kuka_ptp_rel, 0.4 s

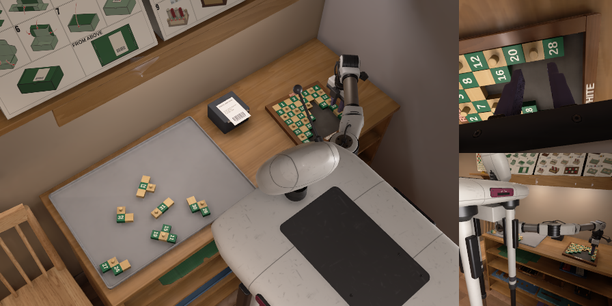R joints 88 96 -94 45 -83 91 50, 526 -628 64, 0 0 -100, -100 6 0, 30. Torso joints 557. Base. Camera -209 531 1593, 44 -37 -82, -62 -78 3

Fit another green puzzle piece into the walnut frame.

PTP_REL {A1 9.20, A2 2.00, A3 2.00, A4 27.03, A5 1.22, A6 -1.14, A7 3.25}
